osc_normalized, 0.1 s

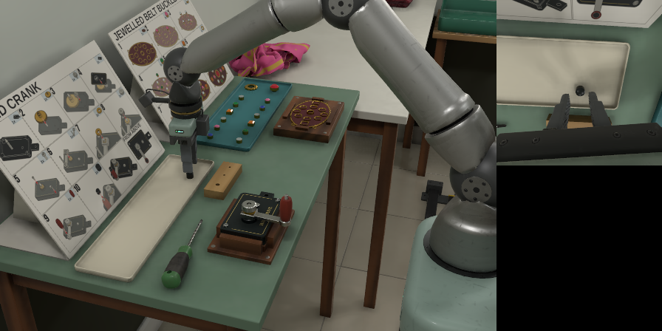R 631 -68 43, 0 0 -100, 16 -99 0, 28. Camera 129 976 729, 28 -81 -52, -95 -32 -1

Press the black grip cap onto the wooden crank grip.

[0.005, -0.001, -0.002, 0.000, 0.000, 0.000, 0.49]
